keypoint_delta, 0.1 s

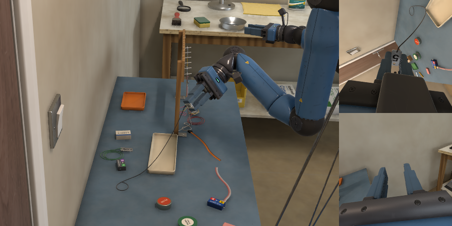R 364 728 2227, -90 5 44, 44 0 90, 36. L 94 723 1481, -61 42 -67, 60 80 -5, 20. Base. Camera 1737, 2 45 89, 100 -4 0

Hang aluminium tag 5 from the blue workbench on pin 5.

R500500500 L528506518478472500489486509 B500500500
